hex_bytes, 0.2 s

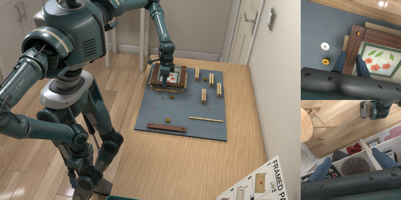R -225 987 791, 0 100 -1, 35 1 94, 110. L 110 952 1375, 0 100 0, 14 0 99, 28. Base. Camera 1003, 2 61 79, 100 -4 0

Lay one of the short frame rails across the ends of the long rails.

8008008008008008000008008008008008008009E7800800800
